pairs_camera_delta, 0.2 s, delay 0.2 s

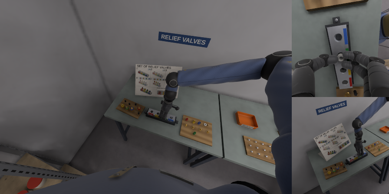R 156 144 882, 0 64 77, -53 65 -54, 9, tips 0 -17 158, 15 15 160, -15 14 160. Base. Camera 830, 0 -64 -77

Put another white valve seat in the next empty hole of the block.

position x=+0 y=+7 z=+8 rotation rx=+0.5 ry=-0.1 rz=+0.0 grip=-2 thumb thumb_x=+0 thumb_y=+0 thumb_z=+0 index index_x=+0 index_y=-2 index_z=-1 middle middle_x=+0 middle_y=+0 middle_z=-1 | base forward=+0 left=+0 turn_left=+0.0
